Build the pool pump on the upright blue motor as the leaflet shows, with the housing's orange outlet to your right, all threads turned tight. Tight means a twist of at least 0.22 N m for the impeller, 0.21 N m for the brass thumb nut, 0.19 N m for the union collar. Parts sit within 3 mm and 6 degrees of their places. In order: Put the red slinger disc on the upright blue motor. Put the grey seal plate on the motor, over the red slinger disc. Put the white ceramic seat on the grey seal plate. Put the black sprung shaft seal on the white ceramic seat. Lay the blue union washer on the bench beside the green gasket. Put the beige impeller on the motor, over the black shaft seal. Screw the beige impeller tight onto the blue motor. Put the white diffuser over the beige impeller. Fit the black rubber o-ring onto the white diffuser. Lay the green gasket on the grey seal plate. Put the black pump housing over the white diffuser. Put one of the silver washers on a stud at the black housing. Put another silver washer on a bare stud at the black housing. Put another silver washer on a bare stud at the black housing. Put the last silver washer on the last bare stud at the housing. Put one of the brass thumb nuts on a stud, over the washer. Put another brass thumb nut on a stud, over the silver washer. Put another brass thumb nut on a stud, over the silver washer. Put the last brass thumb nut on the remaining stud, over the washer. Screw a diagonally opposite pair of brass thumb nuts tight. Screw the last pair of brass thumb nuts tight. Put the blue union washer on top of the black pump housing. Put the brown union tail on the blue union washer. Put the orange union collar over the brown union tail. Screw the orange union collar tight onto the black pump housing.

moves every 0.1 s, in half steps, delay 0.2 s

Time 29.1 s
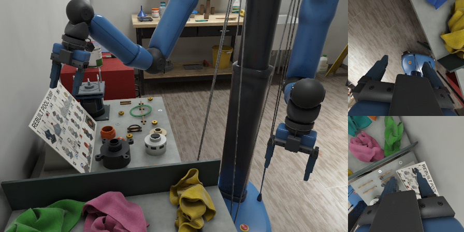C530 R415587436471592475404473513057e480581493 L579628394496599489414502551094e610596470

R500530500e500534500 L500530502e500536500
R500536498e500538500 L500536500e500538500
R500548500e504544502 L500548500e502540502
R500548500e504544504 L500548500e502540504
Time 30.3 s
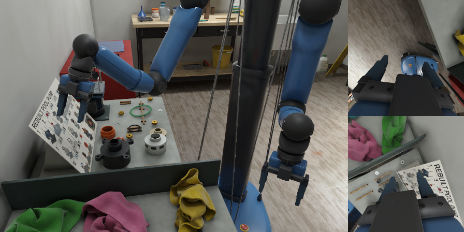C530 R415613437471592475404473513057e481606494 L579654394496599489414502551094e611621471

R500540500e500542500 L500540500e500540502
R500538500e500540500 L500538500e500540500
R500536500e500540500 L500536500e500540500
R500538502e500540500 L500538500e500540500
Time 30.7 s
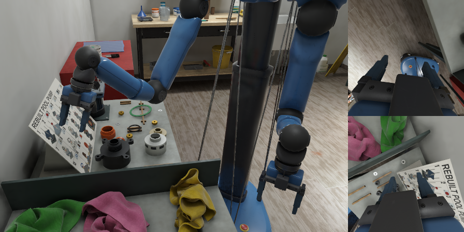C530 R415622436471592475404473513057e481615494 L579663394496599489414502551094e611630471

R500540502e500542502 L500540500e500540502
R500540500e500540500 L500540502e500540502
R500538500e500540500 L500538502e500540502
R502538500e500540500 L500540500e500540502
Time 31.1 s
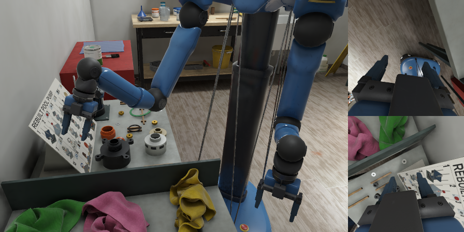C530 R415632437471592475404473513057e481624494 L579673394496599489414502551094e611639471

R502538500e500540500 L500540500e500540500
R500538500e500540500 L502538500e500540500
R500538500e500540500 L502536500e500540500
R500538500e500540500 L500536500e500540500
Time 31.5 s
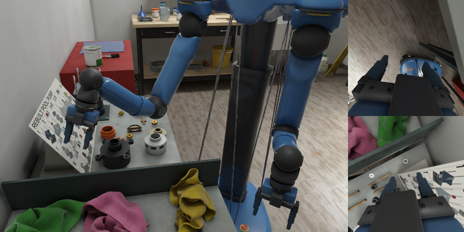C530 R415639437471592475404473513057e481633494 L579681394496599489414502551094e611648471

R500534500e498538498 L500534500e500540498
R500524500e496534496 L500526500e498538496
R500514500e496522498 L500514500e500524498
hold
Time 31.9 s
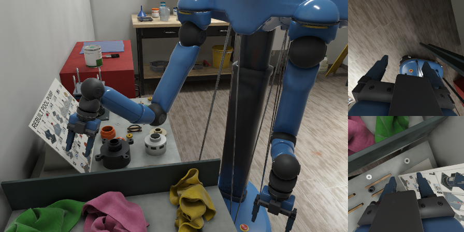C530 R415646437471592475404473513057e480641493 L579688394496599489414502551094e610657470

L500502500
hold
hold
hold
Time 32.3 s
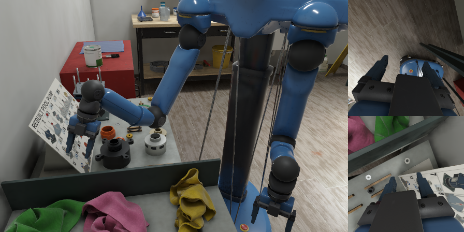C530 R415647437471592475404473513057e480642493 L579689394496599489414502551094e610657470

R498472498491500511487
R492442494483500519500
R477430481489500513500
R460438466498500502500
R450488457511500485500
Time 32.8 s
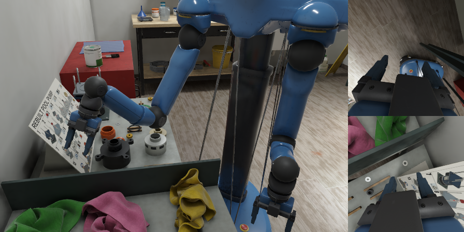C530 R414639435464587468407467515044e478640492 L579689394496599489414502551094e610657470

R448540455523500473500
R458570464528500468500
R479592483528500468500
R496608496528500468500
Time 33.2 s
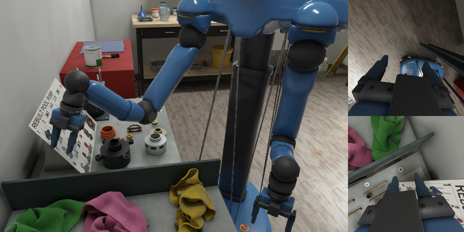C530 R402642425479596481403481511044e467626482 L579689394496599489414502551094e610657470

R504612502521500475500
R506608504515500483500
R504592504509500489500
R502566502506500496500
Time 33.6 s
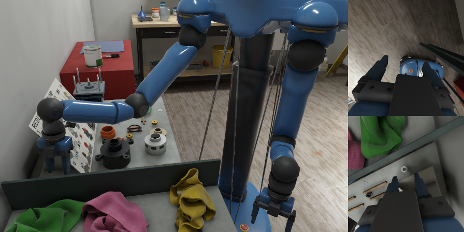C530 R402663425497600496400497509044e463620478 L579689394496599489414502551094e610657470

R502532504502500498500
R502508502
hold
hold
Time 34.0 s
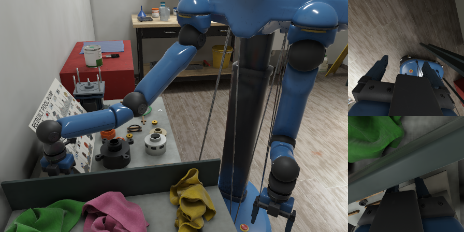C530 R402674425501600500400501509044e462619478 L579689394496599489414502551094e610657470

hold
R500514502500494500500
R500528502500490500500
R502532502500492500500
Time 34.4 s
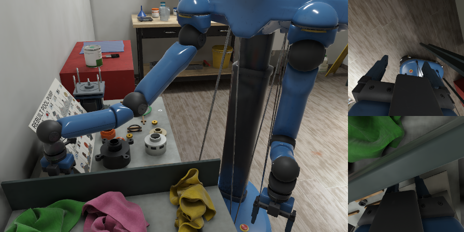C530 R402676425500600500400500507044e462619478 L579689394496599489414502551094e610657470

R500526502
R500514502
R500504500
hold
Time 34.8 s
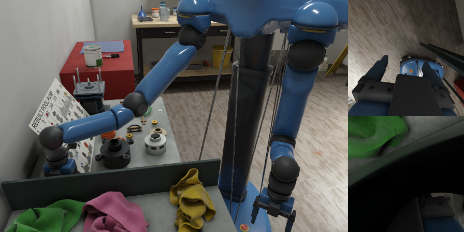C530 R402681426500600500400500504044e463619478 L579689394496599489414502551094e610657470

hold
R500498500500500500476
hold
hold
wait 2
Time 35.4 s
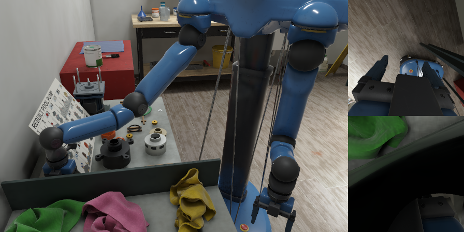C530 R403681426500600500400500504041e463619478 L579689394496599489414502551094e610657470

hold
hold
R500500500500500500491
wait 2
R500468500
R500434500498500502500
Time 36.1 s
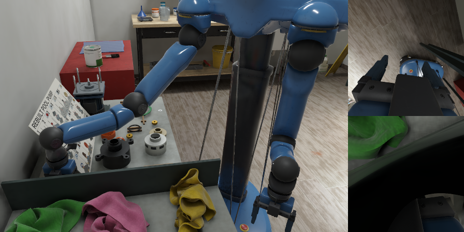C530 R403681426500600500400500504026e463619478 L579689394496599489414502551094e610657470

R498406498494500508500
R498390498489500513500
R498382496485500517500
R496390498485500519500
